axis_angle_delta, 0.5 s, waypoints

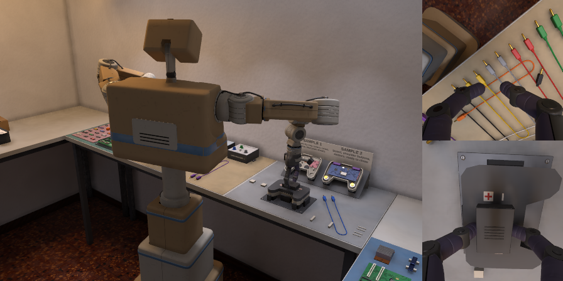R 254 -433 71, 1 0 -100, -97 24 -1, 36, tips 0 -25 144, 0 28 144. L 316 317 141, 0 0 -100, 75 66 0, 18, tips 0 18 146, 0 -17 146. Base. Camera -1162 -710 793, 85 40 -35, 42 -91 0

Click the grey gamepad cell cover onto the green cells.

right position: -0.1 0.0 0.3; rotation: 0.55 0.74 0.40 0.3; gripper: 2.3; thumb: 0.0 1.2 -0.2; index: 0.0 -2.1 -0.4
left position: 0.1 -0.2 0.1; rotation: 0.97 0.22 0.09 0.1; gripper: 1.8; thumb: 0.0 0.0 0.0; index: 0.0 0.1 0.0
base: 0.0 0.0 0.0
